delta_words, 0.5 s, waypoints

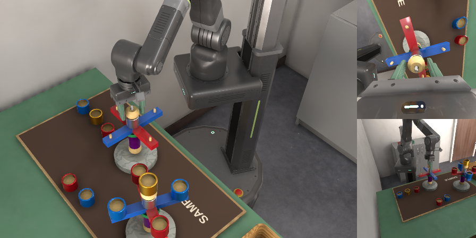R -124 913 892, -1 100 1, -87 0 -50, 56. Base. Camera 1147, 2 73 69, 100 -2 0

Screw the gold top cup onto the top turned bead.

R left 5 up 38 away 6 tipaway 0 B500500500
